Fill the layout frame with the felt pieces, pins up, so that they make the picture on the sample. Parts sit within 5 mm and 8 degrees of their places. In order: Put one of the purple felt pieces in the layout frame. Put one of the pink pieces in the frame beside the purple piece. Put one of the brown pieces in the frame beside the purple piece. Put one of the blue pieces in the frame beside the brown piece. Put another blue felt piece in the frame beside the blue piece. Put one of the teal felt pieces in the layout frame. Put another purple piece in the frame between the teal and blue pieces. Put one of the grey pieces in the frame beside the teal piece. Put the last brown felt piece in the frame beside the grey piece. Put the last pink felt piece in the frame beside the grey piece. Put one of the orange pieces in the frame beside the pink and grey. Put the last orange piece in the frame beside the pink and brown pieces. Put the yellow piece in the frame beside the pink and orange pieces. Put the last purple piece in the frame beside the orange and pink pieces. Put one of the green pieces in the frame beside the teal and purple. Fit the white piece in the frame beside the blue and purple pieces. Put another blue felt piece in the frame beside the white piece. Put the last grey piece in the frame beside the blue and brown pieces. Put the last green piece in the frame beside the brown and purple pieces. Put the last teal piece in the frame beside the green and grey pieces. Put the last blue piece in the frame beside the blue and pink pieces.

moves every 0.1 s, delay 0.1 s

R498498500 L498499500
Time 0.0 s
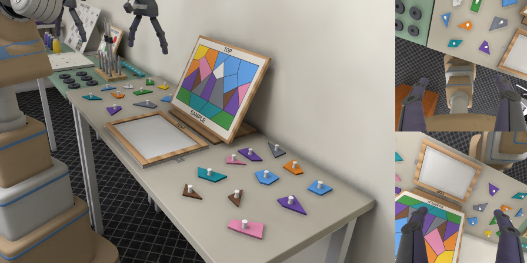C527 R463563526500600500418500558126t500426646i500574647e454470474 L389561561501600501582500442126t500575646i500426647e343487587

R498496500 L498496500
R498490500e500492502 L498490500e501492499
R498482499e499482502 L498483499e501484499
R499475499e498476502 L498476499e500478499
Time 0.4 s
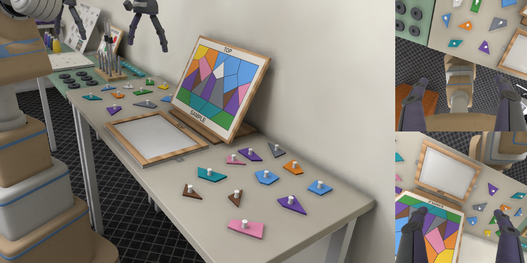C527 R463560526500600500418500558126t500426646i500574647e453468474 L389559561500600501582500442126t500575646i500426647e343486587

R498472499e497476501 L498472499e499476497
R498474500e498478502 L498474500e500477498
R498476500e500479502 L498477500e500479498
R499479500e501480502 L498479500e501480499
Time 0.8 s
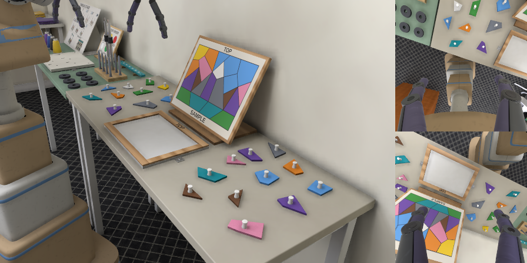C527 R463550526500600500418500558126t500426646i500574647e452458474 L389548561500600501582500442126t500575646i500426647e343476586

R499478500e501480502 L499479500e501480499
R499478500e501480502 L499479500e501480499
R498479499e501481502 L498479499e501481500
R498483499e503482503 L498483499e502483501
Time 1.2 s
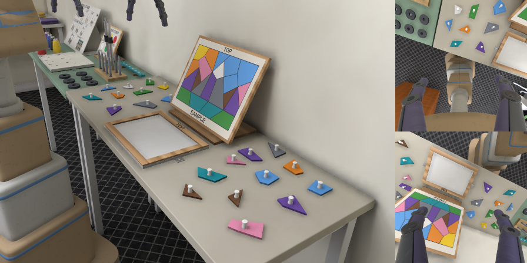C527 R464541526500600500418500558126t500426646i500574647e452449474 L389539561500600501582500442126t500575646i500426647e343467586

L498491500
R498497500
hold
hold
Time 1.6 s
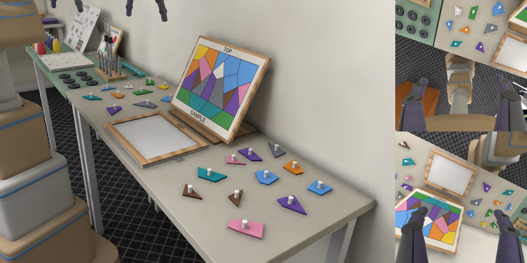C527 R463538526499600499418500558126t500426646i500574647e453444474 L389537562500600501582500442126t500575646i500426647e343463587

hold
hold
R501501498500501500500
R508509494502504500500
R517522487503508500500
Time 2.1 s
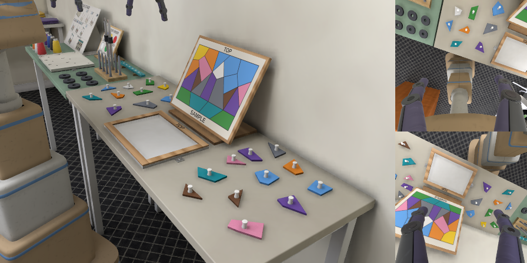C527 R464539526499600500419500558126t500426646i500574647e453445474 L389536561501600501582500442126t500575646i500426647e343463587

R525537477504512500500
R528550467504516500500e531538474
R523560456503518500500
R514567448500519499500e526550465
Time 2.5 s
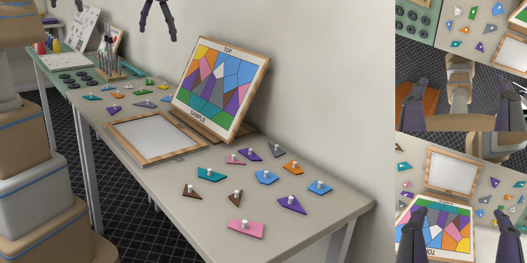C527 R474554517499600505430496571126t500426646i500574647e463455466 L389536561501600501582500442126t500575646i500426647e343463586

R503568444498518499500
R493562445497516499500e511549468
R486552451496513500500 L497499500
R485536463496509500500e502532480
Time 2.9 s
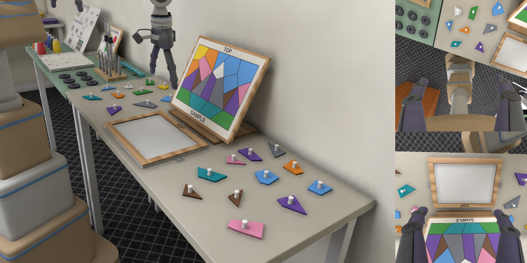C527 R478582495499600504450497586126t500426646i500574647e471476451 L389536561501600501582500442126t500575646i500426647e343463587

R489520479497505499500
R494506492499502499500
hold
hold
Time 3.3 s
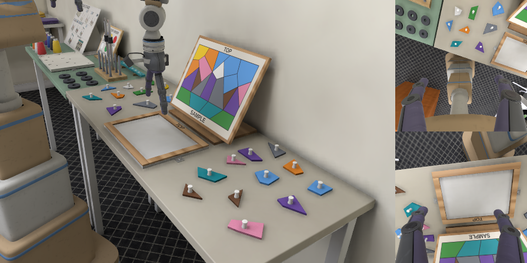C527 R474593485500600500458500591126t500426646i500574647e471485445 L389536561501600501582500442126t500575646i500426647e343463587

hold
hold
hold
R498497500
R497496499
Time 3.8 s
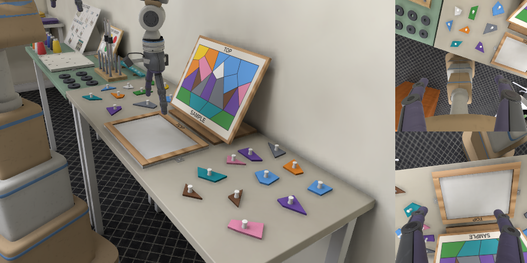C527 R474593485500600500458500591126t500426646i500574647e471485445 L389536561500600501582500442126t500575646i500426647e343462587

hold
hold
hold
R499498500 B500499500
B499494502
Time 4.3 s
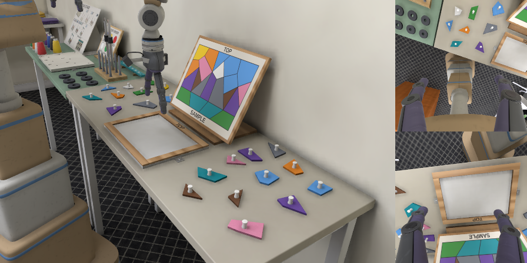C527 R474593485500600500458500591126t500426646i500574647e471485445 L389536561500600501582500442126t500575646i500426647e343462587

B498487504
B496479506
B495472508
B494466510
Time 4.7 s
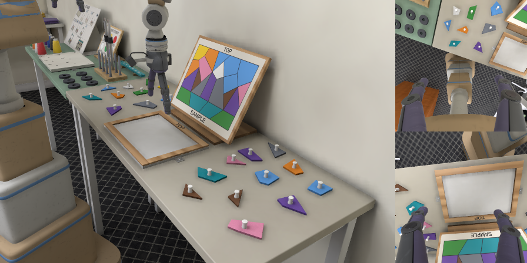C527 R477592483500600500457500590126t500426646i500574647e475485442 L392536559501600501582500443126t500575646i500426647e346462583

B493459512
B492455513
B491450514
B491448515
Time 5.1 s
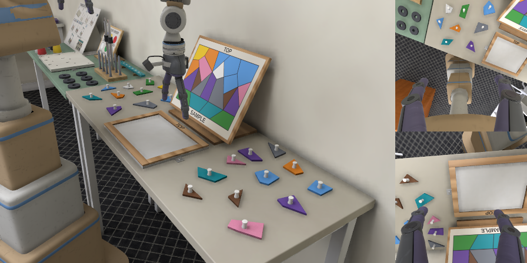C527 R490593475500600500454500589126t500426646i500574647e489485435 L403536548500600501584500446126t500575646i500426647e356462571

B491446515
B491445515
B491446515
B491450515
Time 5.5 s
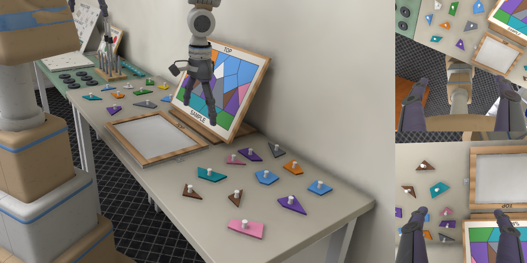C527 R508592465500600500450500586126t500426646i500574647e509485425 L417536534500600501586500450126t500575646i500426647e369462556

B491452514
B492457512
B493461511
B495469509
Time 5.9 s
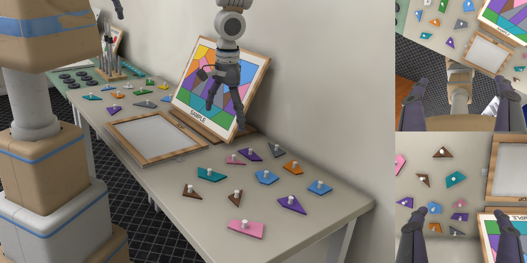C527 R524592457500600500446500584126t500426646i500574647e527485418 L431536523500600501588500453126t500575646i500426647e381462542

B496475507
B497484505
B498492503
hold
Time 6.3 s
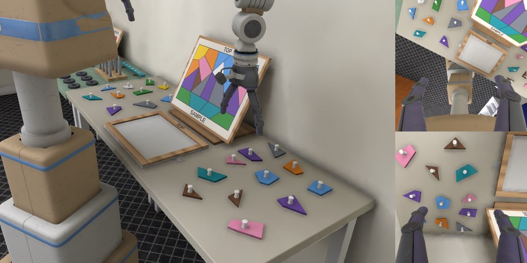C527 R533593454499600500445500583126t500426646i500574647e536485414 L438536517500600501589500455126t500575646i500426647e388463536

hold
hold
hold
hold
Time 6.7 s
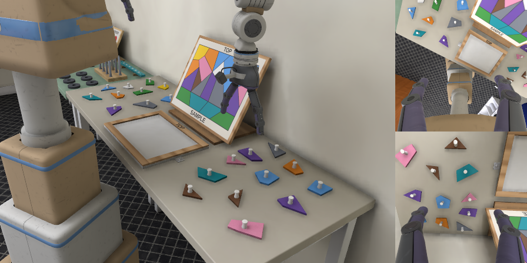C527 R533592454500600500444500583126t500426646i500574647e537485414 L438536517500600501590500455126t500575646i500426647e388463535

hold
hold
Rt500501500i500499500 L497499500t500499500i500501500
R500499498t500512500i500488500 L493502501500496500500t500488500i500512500e498499502
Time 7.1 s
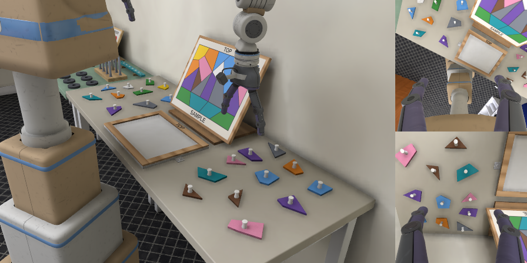C527 R533593453500600500444500583126t500426646i500574647e537485414 L438536516500600501589500455126t500575646i500426647e389462535

R501500497 L489505504500492500500t500488500i500512500e493497505
R500500496t500510499i500490499 L484507506500488500500t500490500i500511500e488497509
R500500495t500507499i500490499 L480508508500485500500t500493500i500511500e486498512
R501501495t500506500i500489500 L478509509500483500500t500494500i500511500e485498513
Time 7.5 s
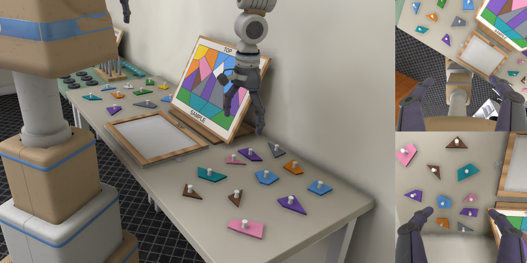C527 R534593453500600500444500583107t500438646i500561647e536485413 L435539518500600501594500465107t500562646i500439647e385462537

R502501495t500505500i500488500 L477511509500482500500t500495500i500511500e485499512
R502501493t500506500i500488500 L477511509500481500500t500494500i500511500e484499512
R502501493t500507500i500488500 L478510509500481500500t500493500i500511500e484499510
R504501493t500508500i500488500 L477511511500481500500t500492500i500511500e483498510
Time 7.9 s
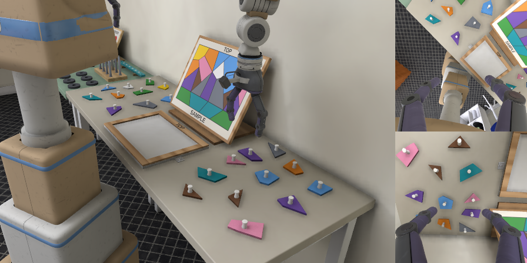C527 R535594451500600500444500583086t500445646i500548647e536486411 L426543522500600501600500490086t500555647i500452647e378461543

R504501492t500508500i500488500 L476510511500482500500t500492500i500511500e483498509
R504501491t500508500i500488500 L475509511500482500500t500492500i500512500
R505501490t500508500i500488500 L474510510500481500500t500492500i500512500
R506501490t500509500i500488500 L475510510500481500500t500493500i500512500
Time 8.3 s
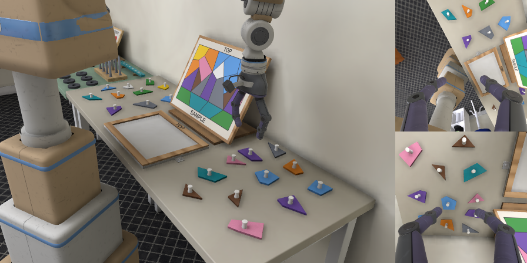C527 R537596448500600500444500583061t500456646i500533647e536487409 L416548527500600502598500518063t500544647i500465647e370461548

R506502488t500512500i500495500 L476510510500481500500t500489500i500507500
R507504487t500512500i500495500 L477509511500482500500t500488500i500506500
R508504486t500512500i500496500 L478509511500482500500t500487500i500505500
R509503485t500502499i500496499 L478510510500482501500t500497499i500503499
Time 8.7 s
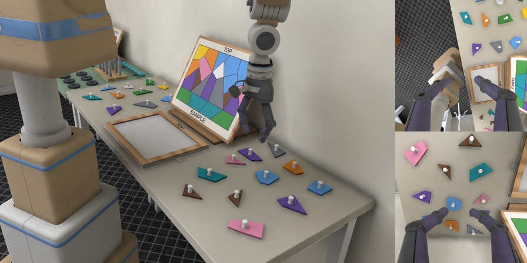C527 R541597443499600500444500583038t500469646i500524647e535485407 L407553531500600501589499545039t500532647i500476647e361465554

R510503485t500509497i500483494 L477511510500481501500t500493498i500513496e483506508
R510504485t500503500i500496499 L476510510500481500500t500495500i500501500
R509505484t500512497i500486495 L475509510500482500500t500492498i500509497
R509505484t500500502i500508503 L475510510500482500500t500498501i500495502
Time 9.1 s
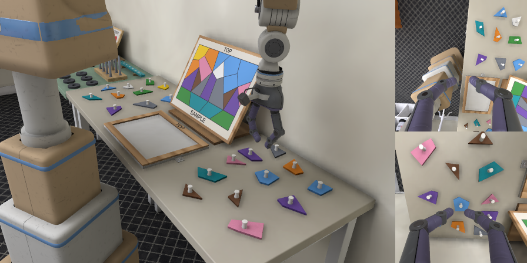C527 R545600437499600500444500583018t500478644i500512644e534484407 L398558536499600501574500567022t500523645i500485645e353468557

R509504484t500499502 L475511510500481500500i500495501
R510504484 L476511511500481500500
R510504485 L476511511500482500500
R509505484 L476511510500481500500
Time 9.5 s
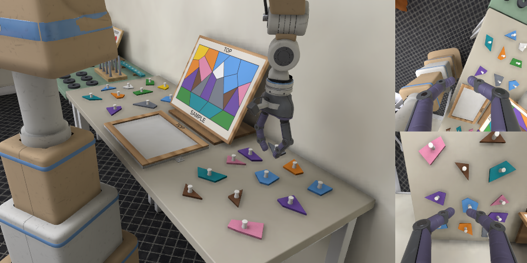C527 R550602431499600500444500583023t500479646i500519646e534484406 L388563540499600500553500585024t500521646i500480646e343472560

R508504484 L476511509501481500500
R509504485 L476512509501482501500
R509504486 L476512510500482501500
R508504487 L477511510500481500500e477508499
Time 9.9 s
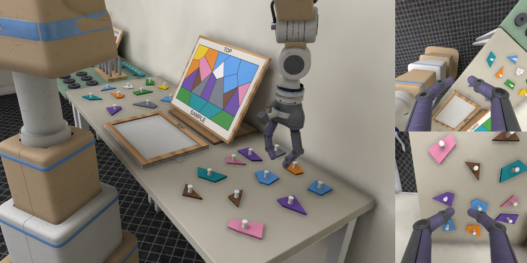C527 R555605425499600500444500583024t500479646i500520646e534485405 L378568544499600500527500596025t500521646i500479646e333477562

R507504488 L476511510500481500500
R506505489 L476510510500482500500
R505506489 L476511510501481500500
R504506491 L477511510501481500500
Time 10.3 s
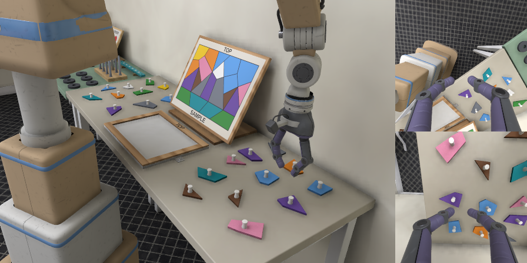C527 R558608420499600500444500583024t500479646i500520646e534488404 L369573549499600499500501600025t500521646i500479646e322482561

R504506493 L477511510500482500500
R503507494 L478511510500482500500
R502507495 L478512509500481500500
R501507497 L478511509501481500500
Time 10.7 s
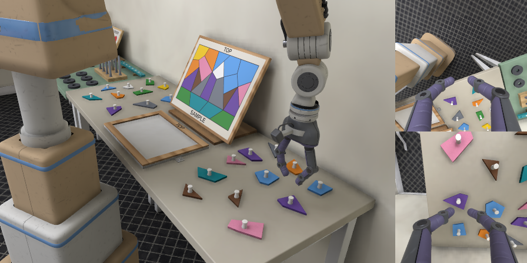C527 R561611417499600500444500583024t500479646i500520646e534492403 L360578554499600499472501596025t500521646i500479646e312487558

R500506497 L477510510501482500500
R499505498 L477509510500482500500
R499504500 L476510509500482501500
R499504500 L478509509500482501500
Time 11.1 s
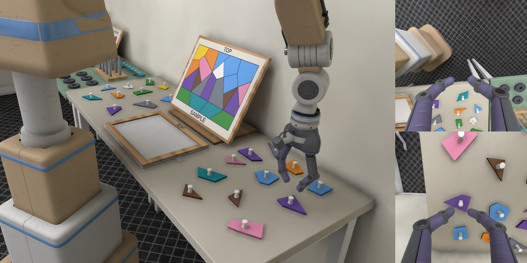C527 R561615415499600500444500583024t500479646i500520646e534496402 L351583558499600499447501585025t500521646i500479646e303491554

R499504499 L481507509501484500500
R499503499 L483506507501487500500
R498502500 L487504505500490500500
R499501500 L492502502500494500500
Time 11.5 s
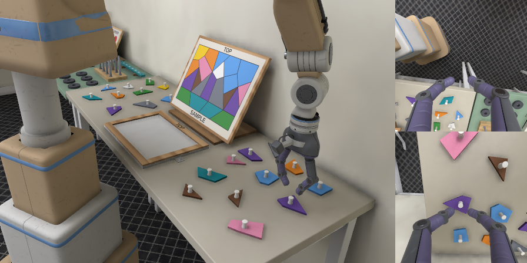C527 R561617416499600500444500583024t500479646i500520646e534499401 L343587562499600499429500570025t500521646i500479646e297494550

hold
hold
hold
hold
hold
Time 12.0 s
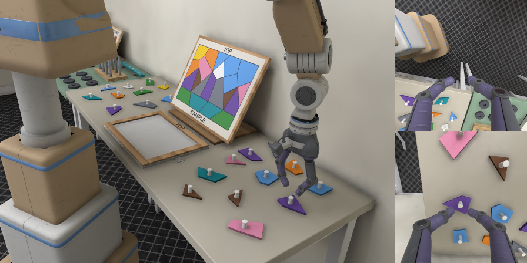C527 R561618416500600500444500583024t500479646i500520646e534500401 L341588562499600499425500566025t500521646i500479646e296495549

L499498499
hold
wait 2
R500504499
R501509499
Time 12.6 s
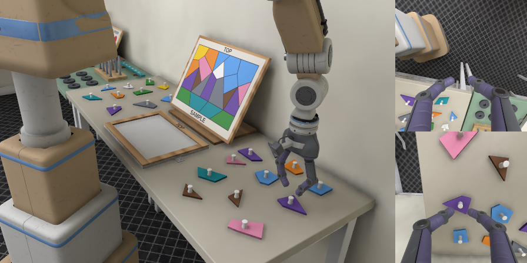C527 R561618416500600500444500583024t500479646i500520646e534500401 L341587562499600499425500566025t500521646i500479646e295495549

R501512499
R501513499
R500512499
R499509500
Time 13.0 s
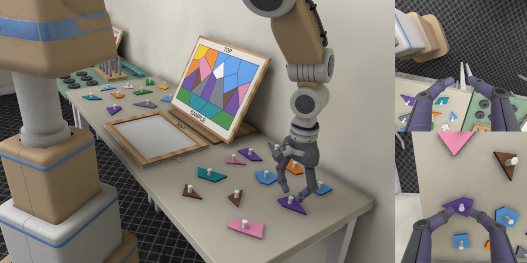C527 R562623415499600500444500583024t500479646i500520646e533507400 L341587562499600499425500566025t500521646i500479646e295495549

R498506500
R499503500
R499501500
hold
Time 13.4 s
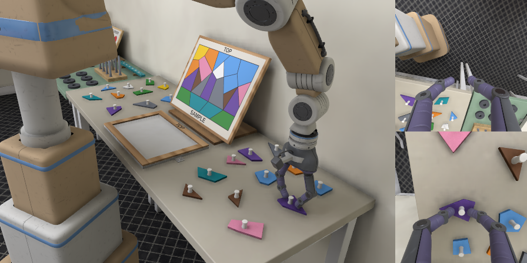C527 R562626415500600500444500583024t500479646i500520646e532512399 L341587562499600499425500566025t500521646i500479646e295495549

hold
R498500500
R498501501
hold
Rt500500499
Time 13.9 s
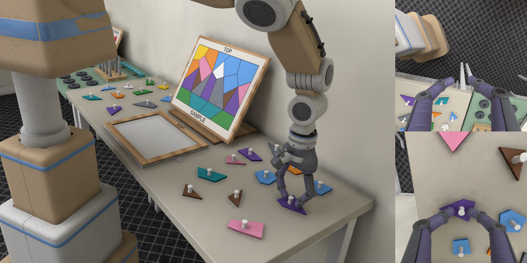C527 R562626416500600499444501583025t500479646i500520646e532512399 L341587562499600499425500566025t500521646i500479646e296495549

hold
hold
Rt500504500i500497501
Ri500497501
Ri500496501
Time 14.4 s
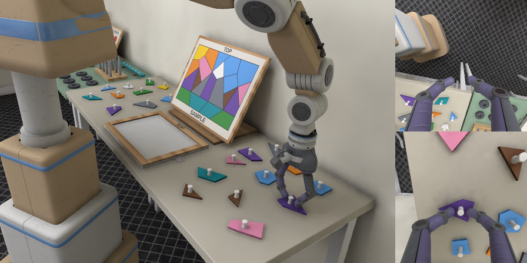C527 R562626416500600500444500583021t500480646i500518646e532512399 L341587562499600499425500566025t500521646i500479646e296495549

Rt500504500i500496500
Rt500504500i500495500
Rt500504500
R499500498t500504500i500496500
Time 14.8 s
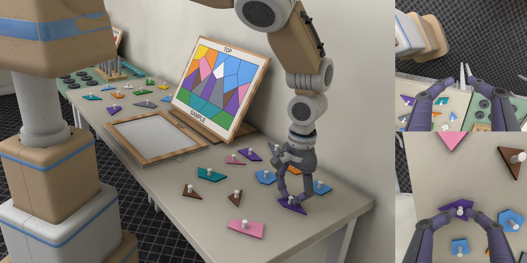C527 R562626416500600500444500583013t500485646i500514646e532512399 L341587562499600499425500566025t500521646i500479646e296495549

Rt500504500i500496500
R499499499t500499500i500496500
R499494499i500496500
R499488499t500502499i500498499
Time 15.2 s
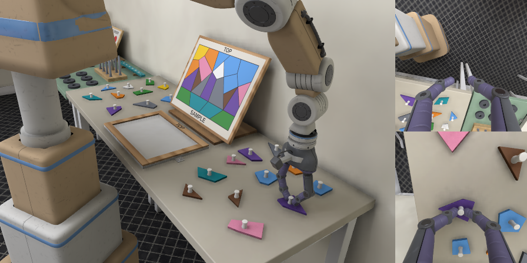C527 R562626416500600500444500583008t500486646i500511646e532512399 L341587562499600499425500566025t500521646i500479646e296495549

R498481499t500508498i500492497
R496477500500499500500t500512496i500487494
R488479506500493500500t500507498i500490496
R478483513500487500500t500503499i500494497
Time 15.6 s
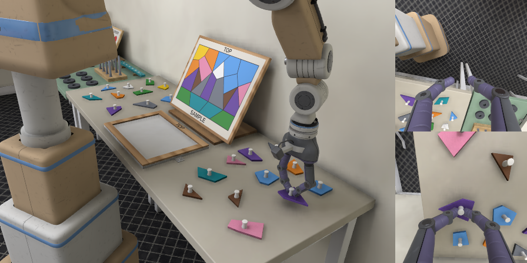C527 R561619416500600500443500582004t500489645i500509646e533503400 L341587562499600499425500566025t500521646i500479646e296495549

R471486518500484500500t500502499
R468490520500482501500
R468493520501481501500
R470494520501481500500
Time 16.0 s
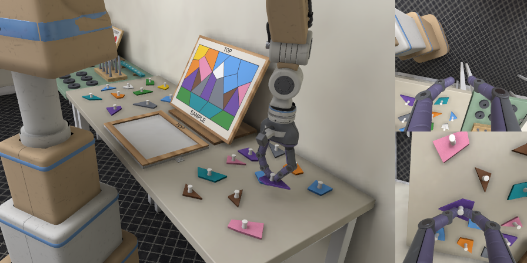C527 R549614424500600499425500566005t500488646i500509646e535494403 L341587562499600499425500566025t500521646i500479646e296495549

R469494520500481500500
R469494521500481501500
R469496522500482501500
R469497522500482500500
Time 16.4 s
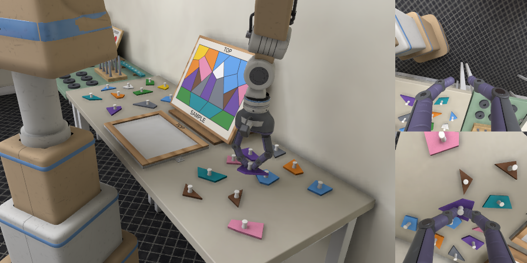C527 R536612433500600500410500543005t500488646i500509646e535494403 L341587562499600499425500566025t500521646i500479646e296495549

R470498521500482500500t500504498i500495498
R471499520500482500500
R471499520500482500500t500505498i500494498
R470498520500481500500t500504499i500495498
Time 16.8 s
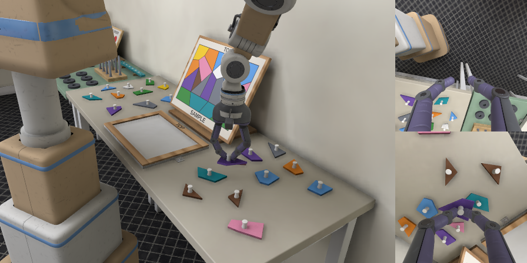C527 R523612442500600500401500517005t500488645i500509646e533505401 L341587562499600499425500566025t500521646i500479646e295495549

R470499519500481500500t500505499i500494498
R470501519500482500500t500506498i500492497
R470501520500482500500t500507497i500491496e495536524
R471500520499481500500t500507497i500489495e499527532
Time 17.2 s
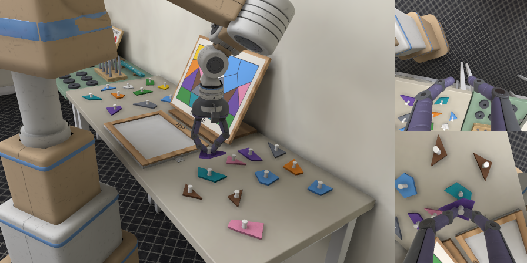C527 R511612451500600500401500490004t500489646i500509646e530523403 L341587562499600499425500566025t500521646i500479646e295495549

R471500522499481500500t500503499i500494498e504518541
R469501522500482500500i500495498e506510547
R468502520500482500500e506505551 L499499499
R469501518500481500500e503502552
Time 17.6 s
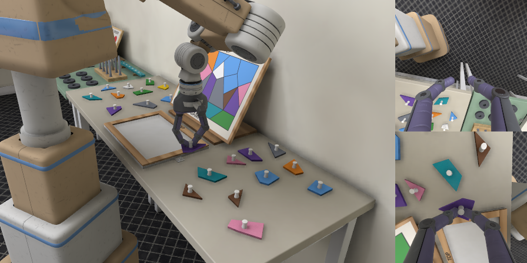C527 R498613460500600500407500463004t500489646i500509646e531532419 L341587562499600499425500566025t500521646i500479646e296495549

R470501518499481500500e498502552
R471502518499482500500i500494498e493503552
R472504518500482500500e489504549
R473507517500483500500t500504499e487504544
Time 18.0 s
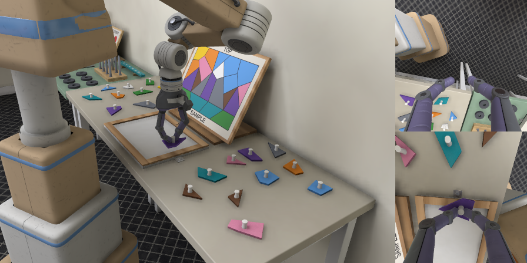C527 R485614468500600500421500439004t500489646i500509646e530533441 L341588562499600499425500566025t500521646i500479646e295494549

R480510512500488500500e489502531
R488514506500493501500e493501517
R496514501t500505498i500493497
R499512499t500506498i500491497e499501501
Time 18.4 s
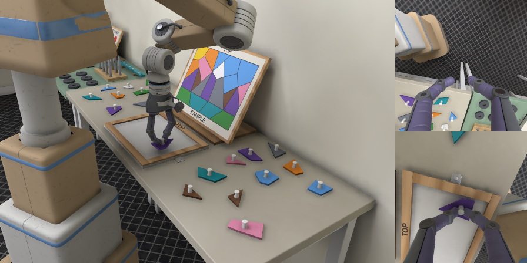C527 R478620473500600500432500427004t500489646i500509646e525534455 L340588563499600499425500566025t500521646i500479646e295495549

R500506498t500505498i500493497
Rt500504498i500494498
hold
hold
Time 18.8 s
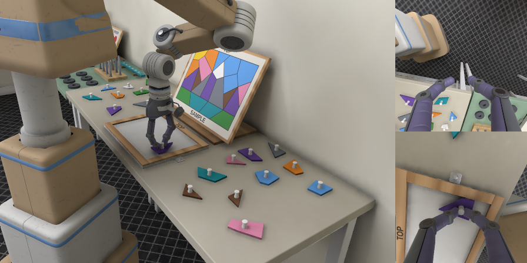C527 R477622473500600500432500427004t500489646i500509646e525535455 L341587562499600499425500566025t500521646i500479646e295495549

hold
hold
R501500499
R502500498
hold
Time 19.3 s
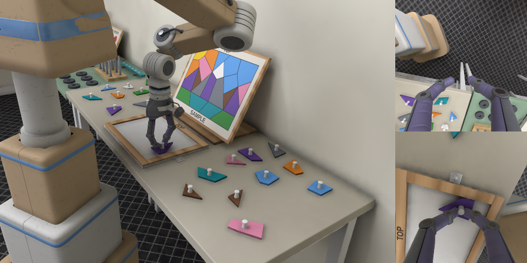C527 R478623473500600500431500427004t500489646i500509646e525535454 L340587562499600499425500566025t500521646i500479646e295495549

hold
hold
R501500500500502501500
R502500501501503501500
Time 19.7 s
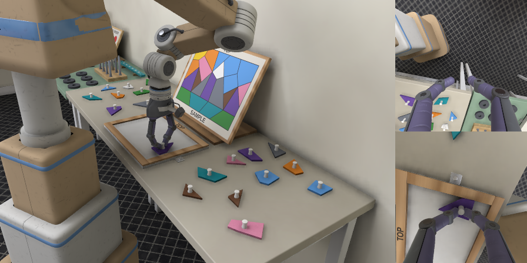C527 R478623473500600500431500427004t500489646i500509646e525534454 L340587562499600499425500566025t500521646i500479646e295495549

R502499500501503502500
R501499499501503502500
hold
hold
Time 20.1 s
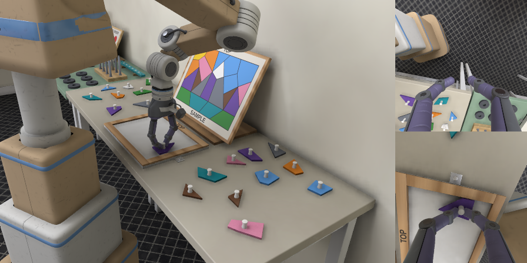C527 R479623473497600501428499431004t500489646i500509646e527534452 L341587562499600499425500566025t500521646i500479646e295495549

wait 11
R500500499
R499501499
R499502499
R499502499
